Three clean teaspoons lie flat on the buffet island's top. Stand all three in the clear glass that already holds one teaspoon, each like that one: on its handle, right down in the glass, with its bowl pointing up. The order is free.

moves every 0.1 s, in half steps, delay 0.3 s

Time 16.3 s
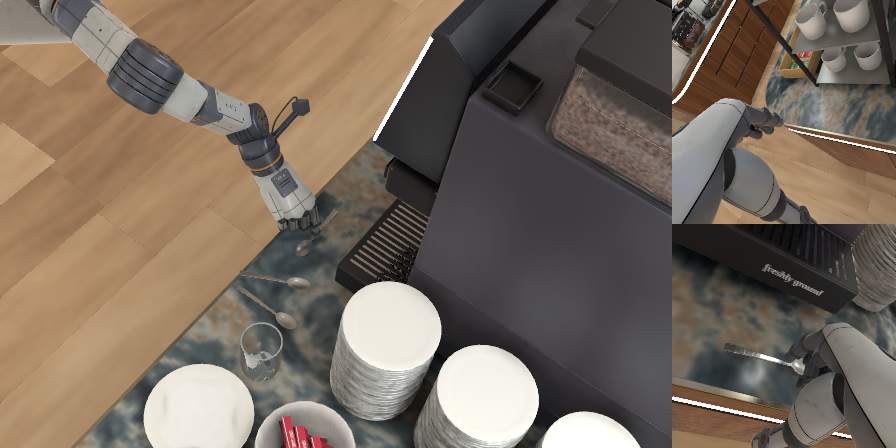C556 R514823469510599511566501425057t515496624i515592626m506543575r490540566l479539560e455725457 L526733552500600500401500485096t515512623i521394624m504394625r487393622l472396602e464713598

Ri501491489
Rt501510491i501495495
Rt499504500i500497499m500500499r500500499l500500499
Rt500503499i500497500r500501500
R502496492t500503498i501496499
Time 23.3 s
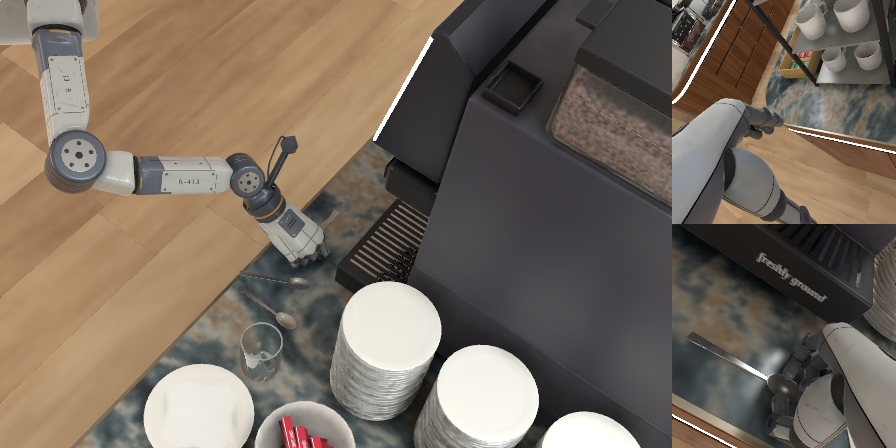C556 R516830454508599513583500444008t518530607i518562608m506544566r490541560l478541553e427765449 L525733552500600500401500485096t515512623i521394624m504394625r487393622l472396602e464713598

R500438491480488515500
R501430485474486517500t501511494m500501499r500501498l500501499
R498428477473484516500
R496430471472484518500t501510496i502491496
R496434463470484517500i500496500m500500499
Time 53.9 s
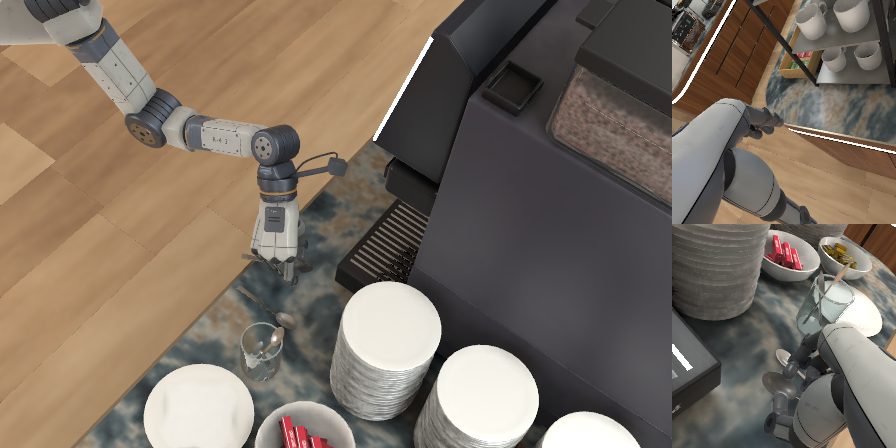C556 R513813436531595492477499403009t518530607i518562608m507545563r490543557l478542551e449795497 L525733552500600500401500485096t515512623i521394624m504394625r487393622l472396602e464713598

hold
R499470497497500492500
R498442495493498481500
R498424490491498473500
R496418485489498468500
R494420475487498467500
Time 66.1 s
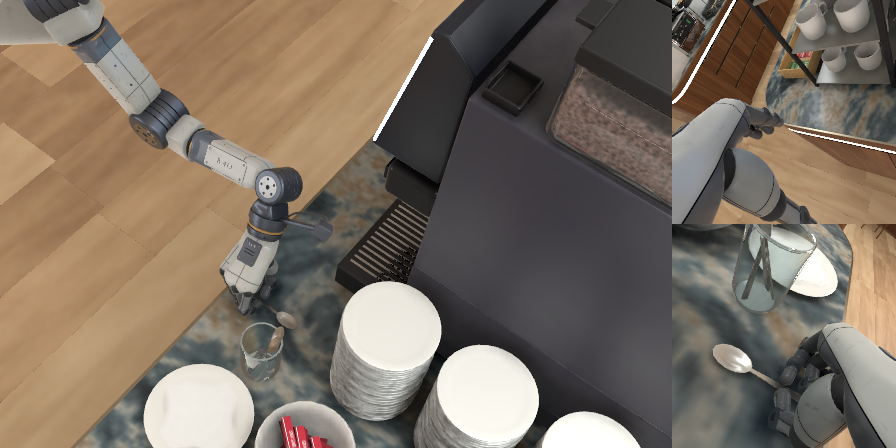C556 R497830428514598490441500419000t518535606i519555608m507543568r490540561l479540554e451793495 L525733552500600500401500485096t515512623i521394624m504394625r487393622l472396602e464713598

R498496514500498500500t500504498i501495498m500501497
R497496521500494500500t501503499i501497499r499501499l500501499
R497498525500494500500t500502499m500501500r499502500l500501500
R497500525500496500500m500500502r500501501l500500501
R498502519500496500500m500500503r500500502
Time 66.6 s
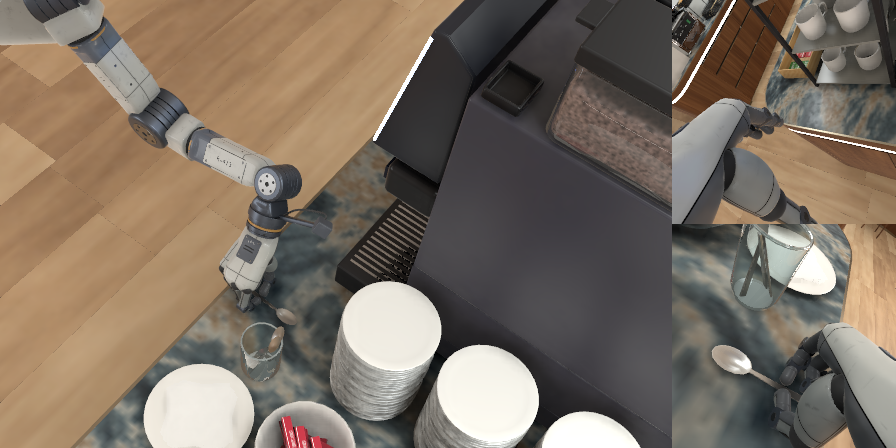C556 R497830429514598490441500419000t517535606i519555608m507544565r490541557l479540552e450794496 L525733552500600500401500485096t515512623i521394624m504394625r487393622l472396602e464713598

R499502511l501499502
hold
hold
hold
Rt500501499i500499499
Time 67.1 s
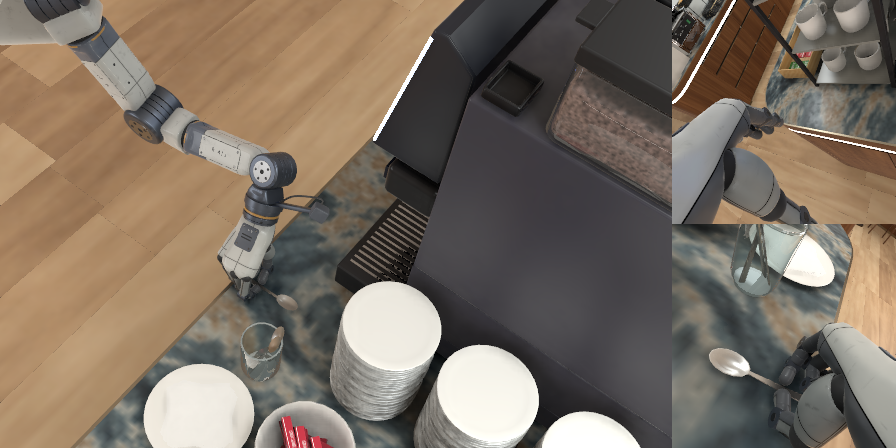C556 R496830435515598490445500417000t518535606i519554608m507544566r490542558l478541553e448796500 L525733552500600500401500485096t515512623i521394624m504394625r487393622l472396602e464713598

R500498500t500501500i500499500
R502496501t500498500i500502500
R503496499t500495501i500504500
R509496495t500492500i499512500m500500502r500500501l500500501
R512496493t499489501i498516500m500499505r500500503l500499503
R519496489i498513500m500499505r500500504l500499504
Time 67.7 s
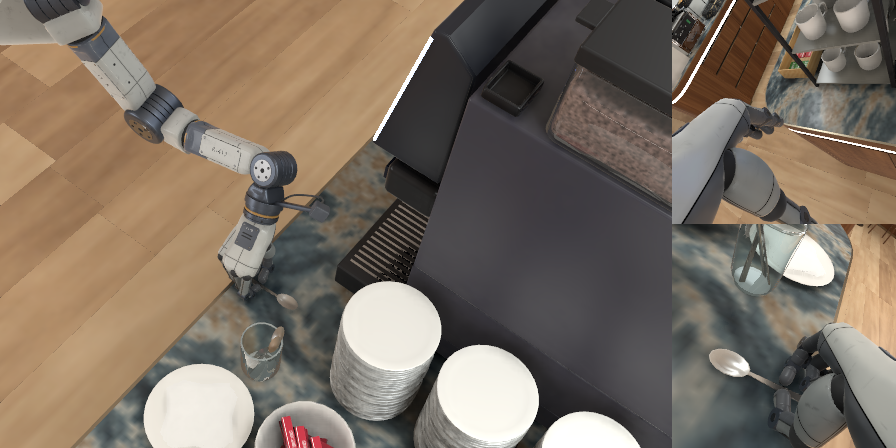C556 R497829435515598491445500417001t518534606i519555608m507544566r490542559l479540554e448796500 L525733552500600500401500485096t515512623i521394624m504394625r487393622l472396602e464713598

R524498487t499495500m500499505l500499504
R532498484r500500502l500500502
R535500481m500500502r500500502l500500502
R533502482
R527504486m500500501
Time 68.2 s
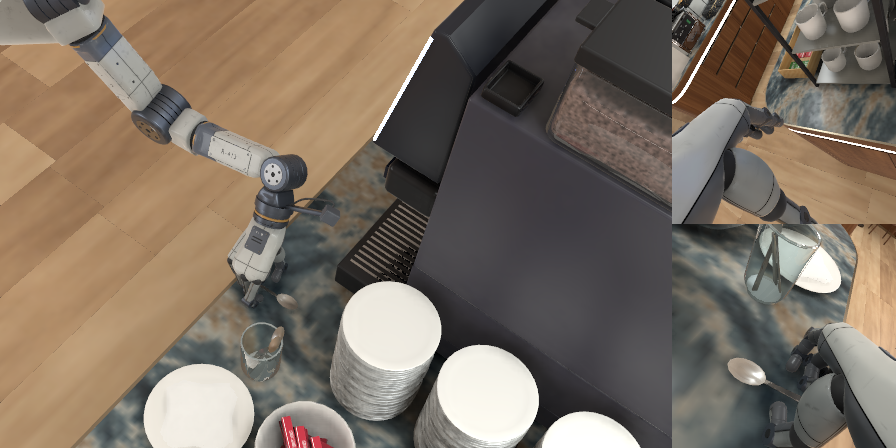C556 R501828433515598491445500417021t517522607i517572608m507543572r490541563l478539558e451793498 L525733552500600500401500485096t515512623i521394624m504394625r487393622l472396602e464713598

R514506493r500499501
R506508496
Rr500499501
Ri499500500
hold
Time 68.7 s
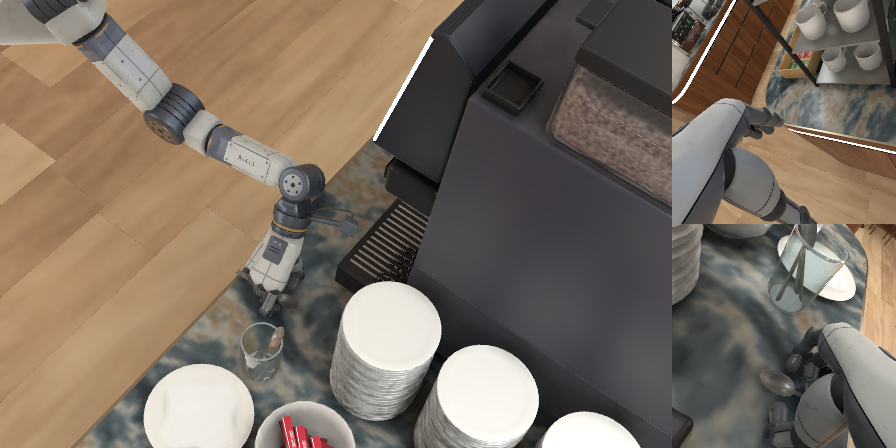C556 R508829429515598490445500417021t516522607i517572608m507543574r490541565l478539559e457787494 L525733552500600500401500485096t515512623i521394624m504394625r487393622l472396602e464713598

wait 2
Rt501505500i500495500
Ri501495500
R500504500i501495500
Ri500495500
Ri500495500
R500502500t500502500i500495500
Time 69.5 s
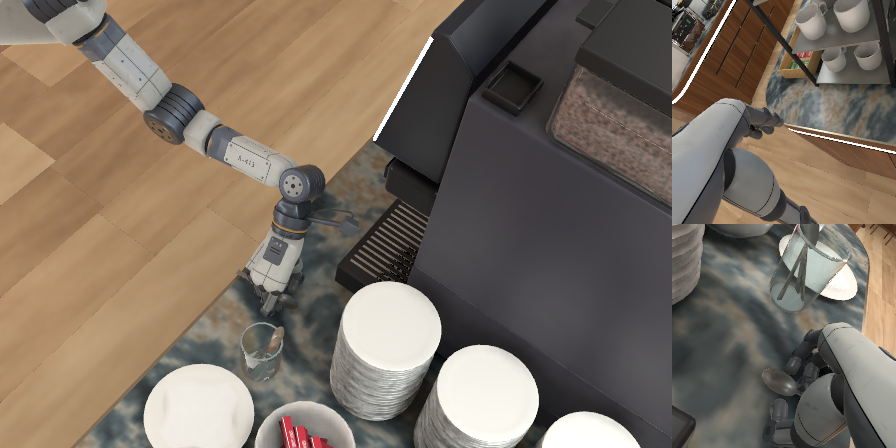C556 R508830429515598491445500417015t517525606i517568608m507543574r490540566l478539559e458787493 L525733552500600500401500485096t515512623i521394624m504394625r487393622l472396602e464713598

Rt500503500i500495500
Rt500504500i500495500
Rt500504500i500495500
Rt500503498i500497498
R500504500i501496497m500500498r500500498l501500498
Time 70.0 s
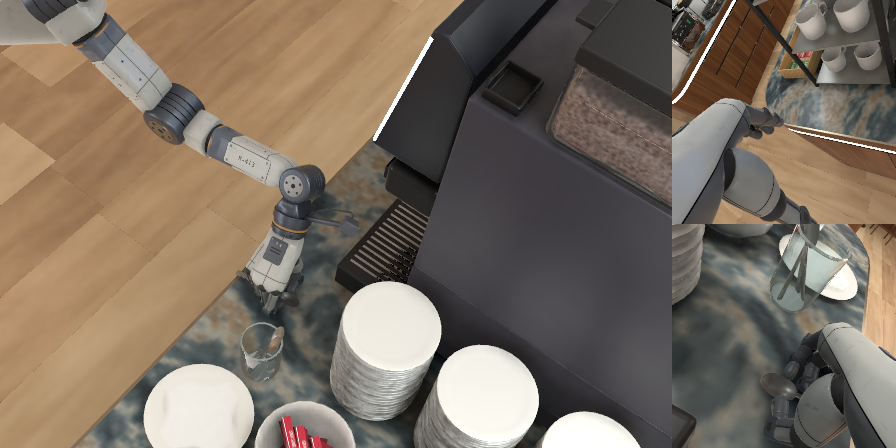C556 R508830429515598490445500417009t517528607i518561608m507543574r490540566l478539559e458787494 L525733552500600500401500485096t515512623i521394624m504394625r487393622l472396602e464713598

Rm500500497r500500497
Rl501500497
Rt500503499i501494498m500500497r500500497
Rt500504498i501494497m500500497l500501498
hold
Rt500505497i501492496m500500498r500501498l500501498
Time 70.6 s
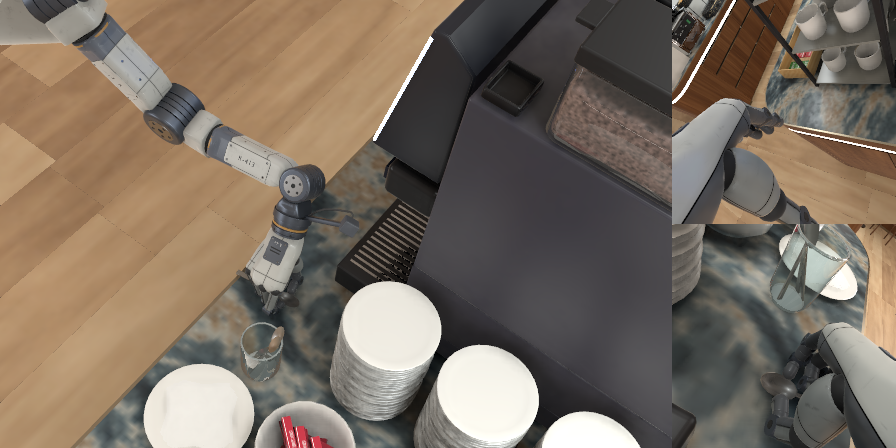C556 R508830429515598490445500417009t518529606i518562608m507543572r490540564l479539558e457787494 L525733552500600500401500485096t515512623i521394624m504394625r487393622l472396602e464713598

hold
Rt500506497i502491496m500501498r500501498l500501498
R500500500
R500490500t500507496i502490495m500501498r500501498l500501498
R501474498498498499500m500500497
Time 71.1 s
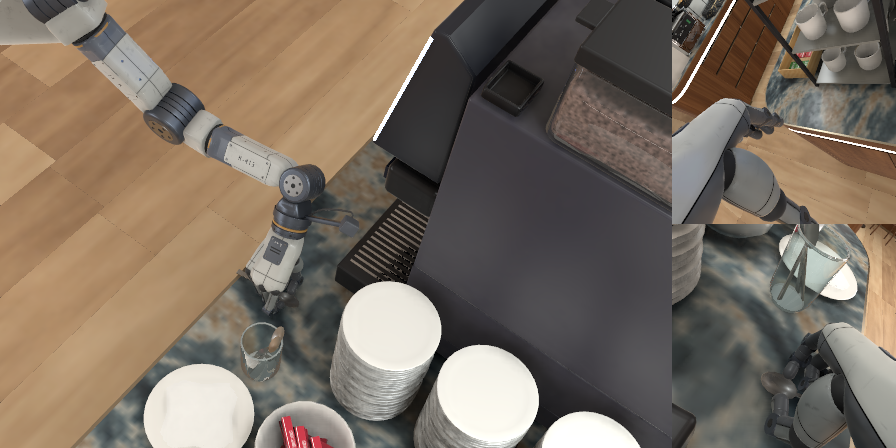C556 R508830429515598490445500417008t518530607i518562608m507543568r490541560l479540555e457787494 L525733552500600500401500485096t515512623i521394624m504394625r487393622l472396602e464713598

R501456498494496495500t499503498i501493497m500500497r500501498l500500498
R499444497492496489500t499502498i501494497m500501498r499501498
R498430495488492483500m500501499l500500499
R497426492485490480500
R497454496489494486500
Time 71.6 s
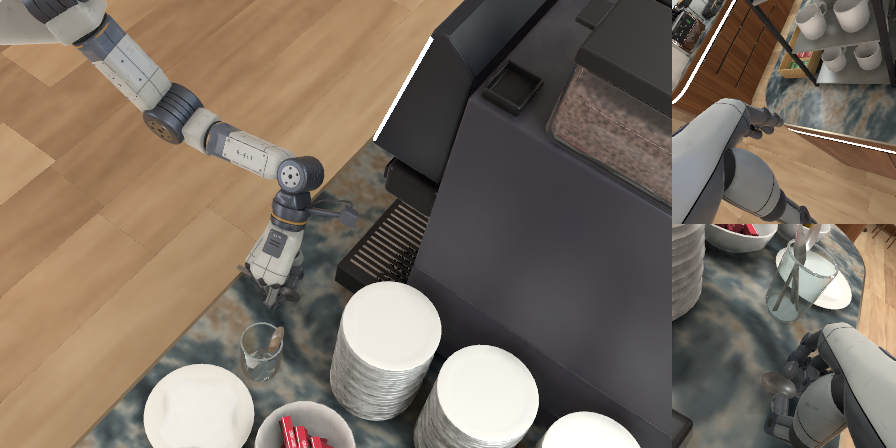C556 R508823429518598488446499416008t518530607i518562608m507544564r490542557l478541552e457788494 L525733552500600500401500485096t515512623i521394624m504394625r487393622l472396602e464713598

R498484499
hold
hold
R499472497495496491500
R500442496489492481500
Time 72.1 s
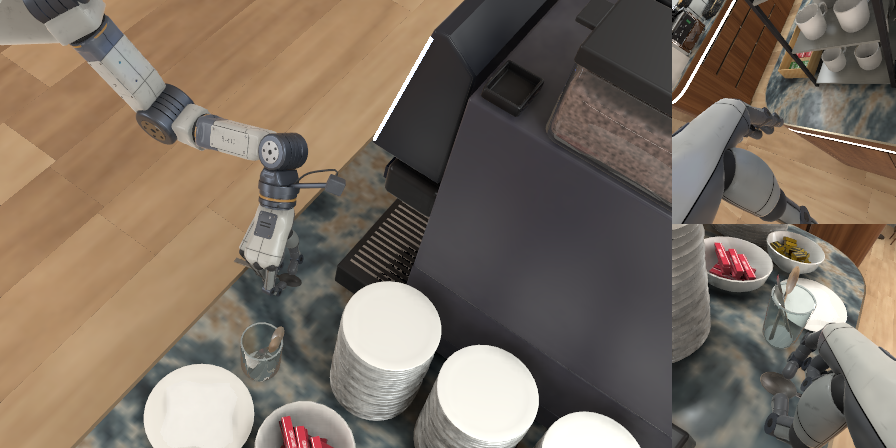C556 R508811428529594481450498413009t518530607i518562608m507545563r490543556l478542551e454791497 L525733552500600500401500485096t515512623i521394624m504394625r487393622l472396602e464713598

R497426492486490478500
R495422487483488474500
R493422481482488469500
R492426479482488469500
R492434474482488469500e476512484
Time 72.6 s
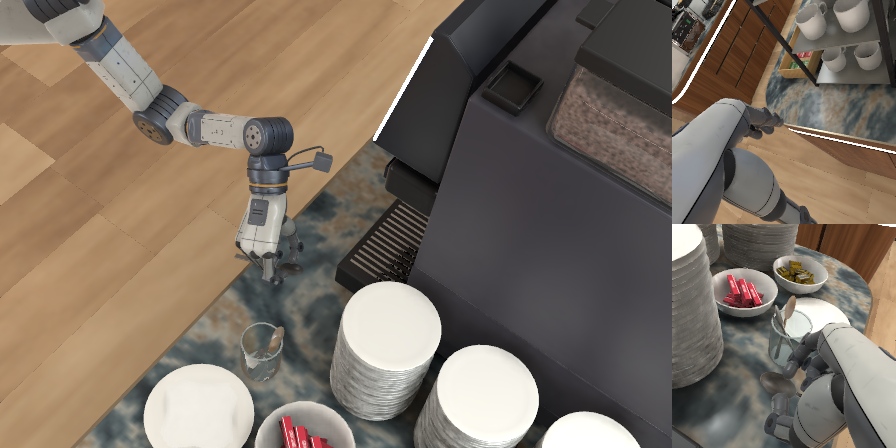C556 R508798426543587476455497411009t518530607i518562608m507545563r490543556l478542551e452792497 L525733552500600500401500485096t515512623i521394624m504394625r487393622l472396602e464713598

R491444472482488469500
R490452469482488469500
R490458466482488469500
R490466466482488467500
R490472469482488467500
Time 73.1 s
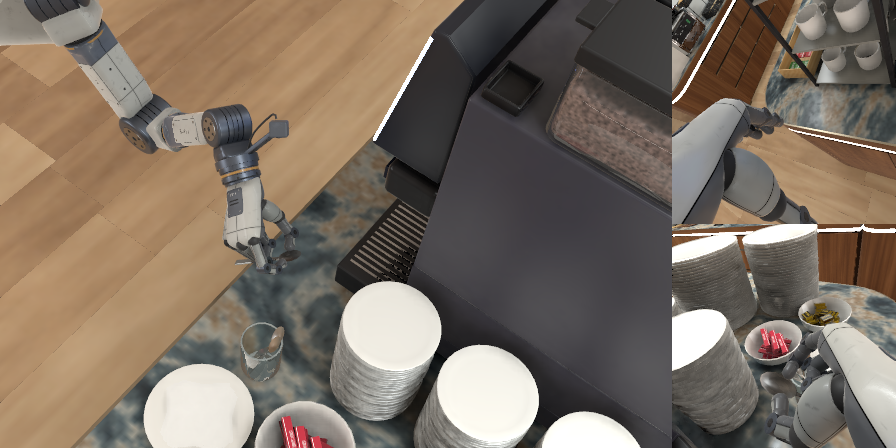C556 R507779419568566469465493407009t518530607i518562608m507545563r490543556l478542551e447795494 L525733552500600500401500485096t515512623i521394624m504394625r487393622l472396602e464713598

R490478469482490467500t499503498i501493496
R491482472482490467500t499502498
R492488474482490467500t499503498
R493492477482490467500t499502498i501494497m500500499
R495494482484492468500t499504498i501493497
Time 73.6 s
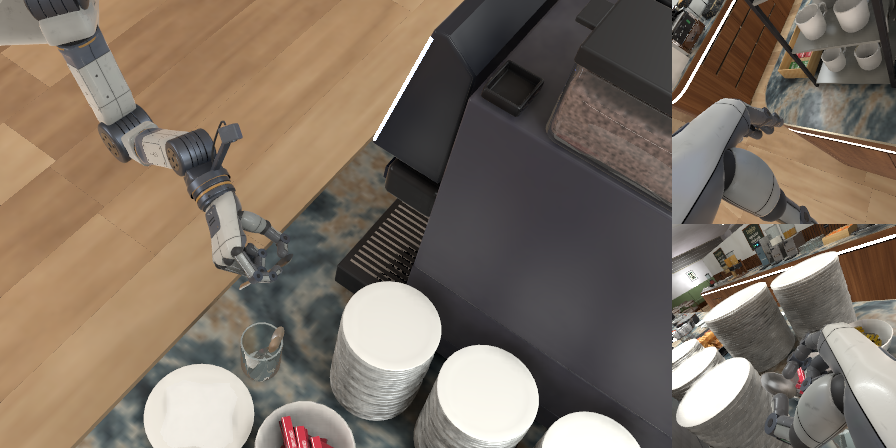C556 R505770411588537470473487405009t518530607i518562608m507545563r490543556l478542551e437799491 L525733552500600500401500485096t515512623i521394624m504394625r487393622l472396602e464713598

R494496488487492472500t500502498i501494497r500501499
R496500494491494478500
R497500496492496480500
R499500497
hold
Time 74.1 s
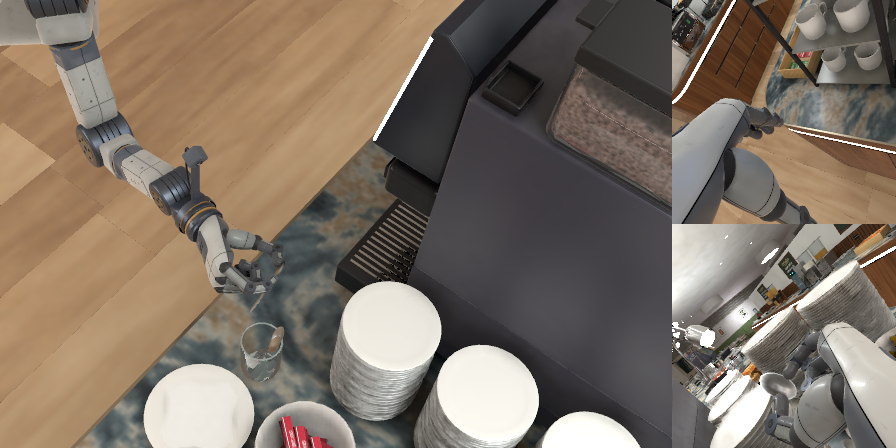C556 R504767406596507475477481405009t518530607i518562608m507545562r490543556l478542551e428801490 L525733552500600500401500485096t515512623i521394624m504394625r487393622l472396602e464713598

hold
hold
R495506496505496494500
R492512489511492490500
R486518482518490486500
R484526482518488484500
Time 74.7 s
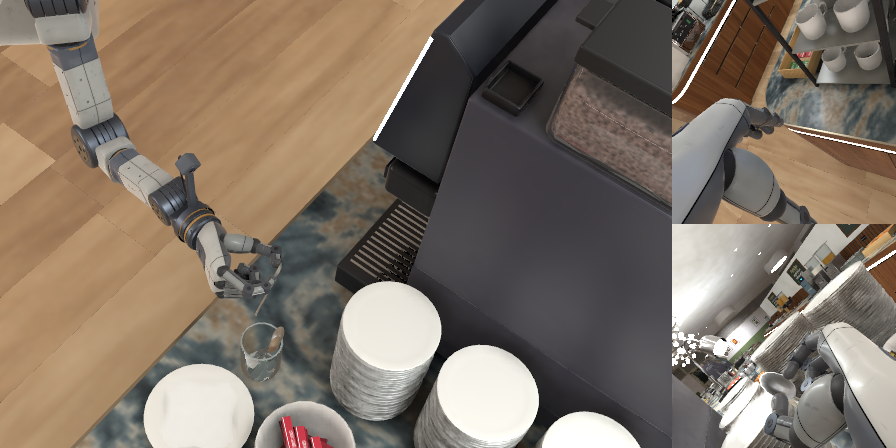C556 R504767406597500476476479405009t518530607i518562608m507545562r490543556l478542551e426802489 L525733552500600500401500485096t515512623i521394624m504394625r487393622l472396602e464713598

R483540481519486483500
R481556480521486483500
R481576484514492489500
R486588496
R491584500
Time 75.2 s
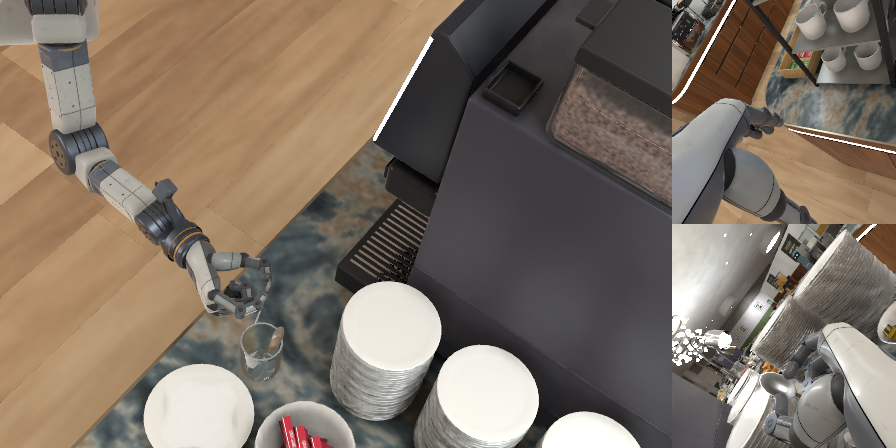C556 R502772402598491484483494402009t518530607i518562608m507545562r490543556l478542551e416800483 L525733552500600500401500485096t515512623i521394624m504394625r487393622l472396602e464713598

R494568499500500500500t499504498i501493497
R494552499t499505497i501492496
R496538500t499504497i501493497
R499520502t499503497i501494497
R500506500
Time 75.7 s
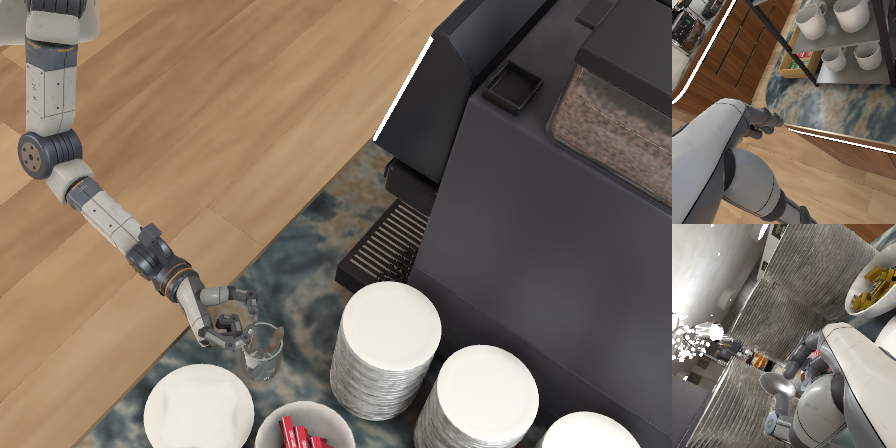C556 R498794400598486488488503401009t518530607i518562608m507545562r490543556l478542551e407797478 L525733552500600500401500485096t515512623i521394624m504394625r487393622l472396602e464713598

hold
hold
R501502503
R502506505
R502508505
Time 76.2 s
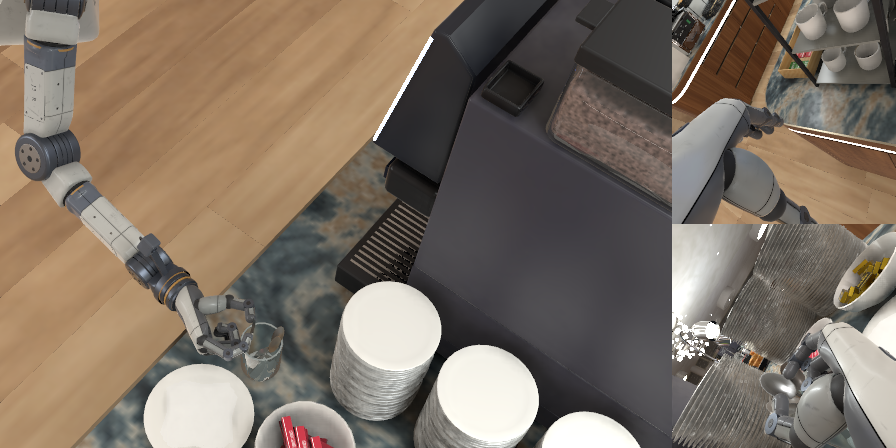C556 R497799400598486488489503401009t517530607i518562608m507545562r490543556l478542551e406797477 L525733552500600500401500485096t515512623i521394624m504394625r487393622l472396602e464713598

R501508503
R499506502i501493497
Rt500504497i502492496
Rt500505497i502491496
Rt499504497i501493496
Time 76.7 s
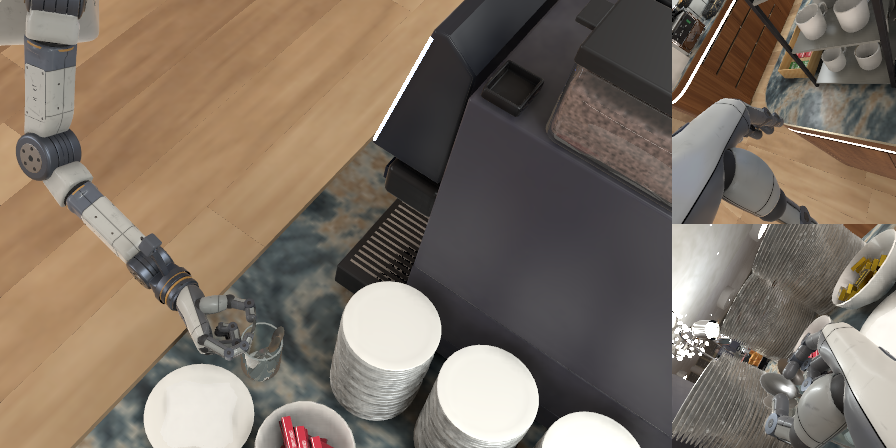C556 R497800401598486488489503401009t517530607i518562608m507545562r490543556l478542551e407797477 L525733552500600500401500485096t515512623i521394624m504394625r487393622l472396602e464713598

Rt499502499i500495498
Rt500501499i500498499
R500502500t500499500i500501500
Rt500496500i500503500
Rt500494500i500506500
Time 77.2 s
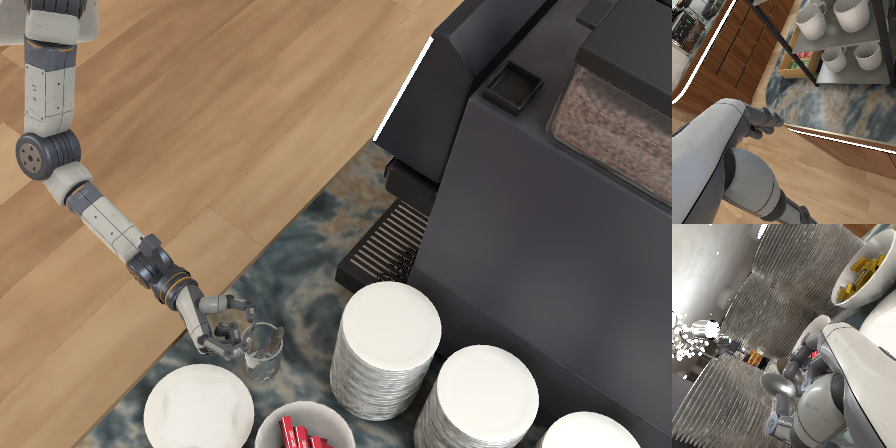C556 R497801401598486488489503401009t517530607i518562608m507545562r490543556l478542551e406797477 L525733552500600500401500485096t515512623i521394624m504394625r487393622l472396602e464713598

R500498500t499493500i499509500m500500502r500498504l501499504
Rm500498508r500499503l500499503
Rm500499509r500498507l501498506
Rm500499508r500499504l500499503
Rm500499504r500500504l500500503
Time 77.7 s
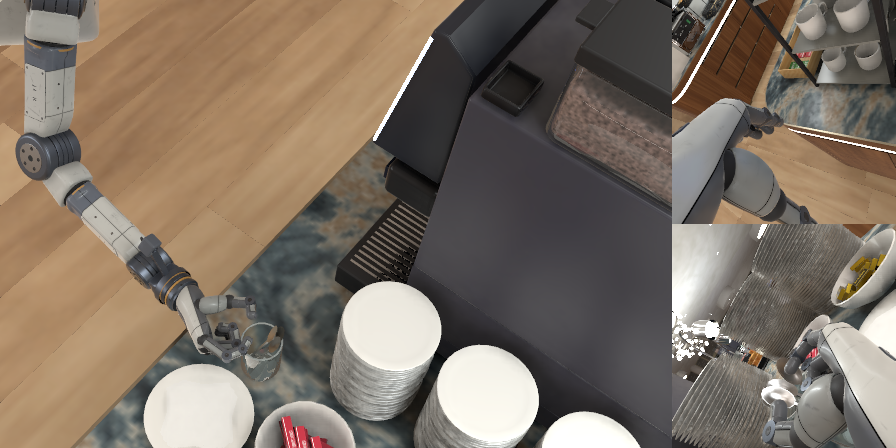C556 R497801401598486488489503401019t517523607i517570608m507545563r490542558l478541553e406797477 L525733552500600500401500485096t515512623i521394624m504394625r487393622l472396602e464713598

Rm499500504r500500502l500500502
R500492500m499501504r500500502
R500478500
R493460501r500500501l501500501
R483450503m500500499r500499501
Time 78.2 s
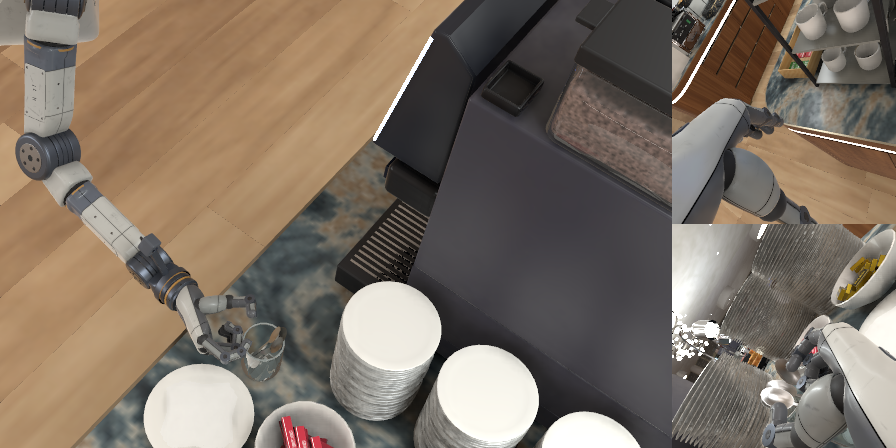C556 R497801401598486488489503401021t516522607i517572608m506543574r490541564l478540558e406797477 L525733552500600500401500485096t515512623i521394624m504394625r487393622l472396602e464713598

R468444507
R452444513r500499501
R442452519
R441462523
R450472521
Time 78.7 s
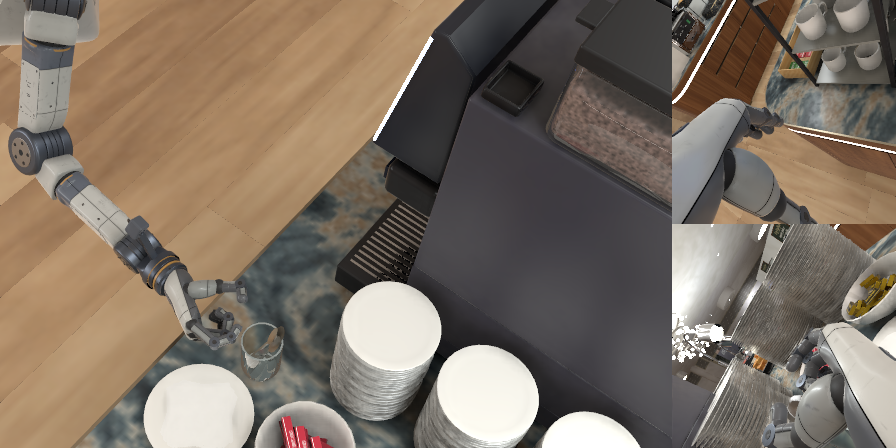C556 R492789402598486488488503401022t516522607i517572608m506544575r490540565l479539559e403798480 L525733552500600500401500485096t515512623i521394624m504394625r487393622l472396602e464713598

R460480519
R474488512
R488494506
R497498501
hold
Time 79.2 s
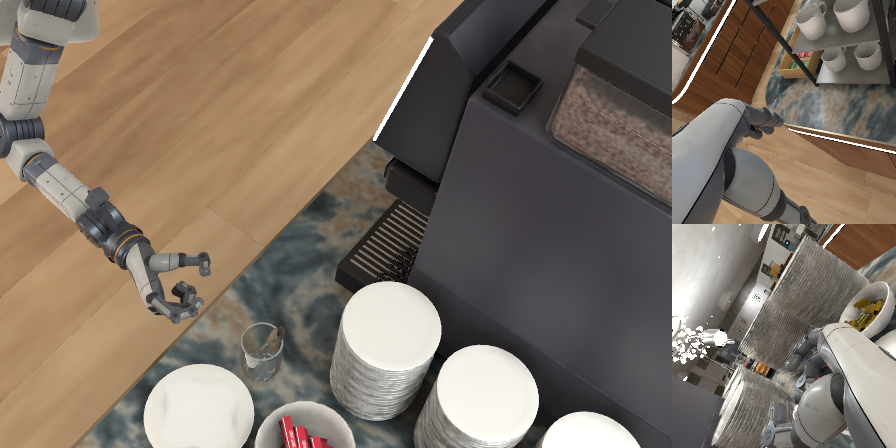C556 R478780407598486488488504401022t516522607i517572608m506544575r490540566l479539559e390797487 L525733552500600500401500485096t515512623i521394624m504394625r487393622l472396602e464713598

hold
hold
hold
hold
hold
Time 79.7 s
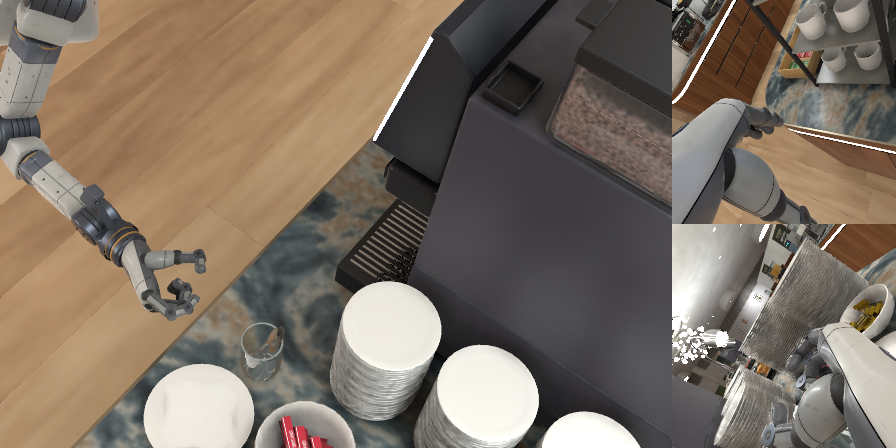C556 R477780408598486488488503401022t516522607i517572608m506544575r490540566l479539559e388797487 L525733552500600500401500485096t515512623i521394624m504394625r487393622l472396602e464713598

hold
hold
hold
hold
hold
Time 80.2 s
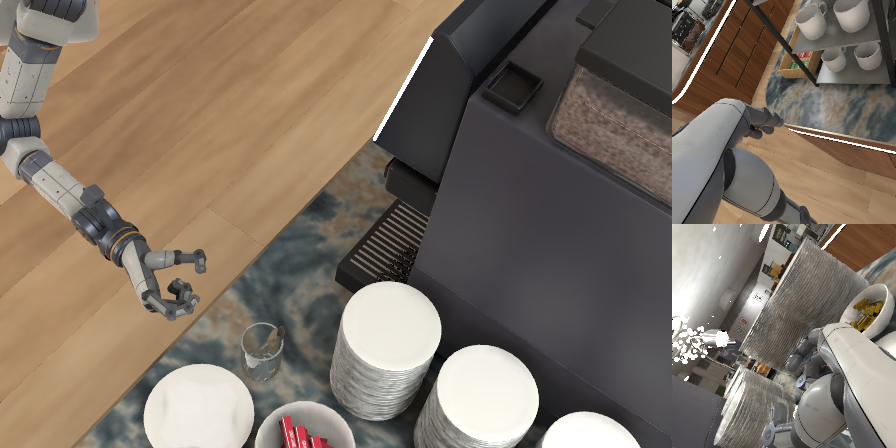C556 R478780408598486488488503401022t516522607i517572608m506544575r490540566l479539559e388797487 L525733552500600500401500485096t515512623i521394624m504394625r487393622l472396602e464713598

done
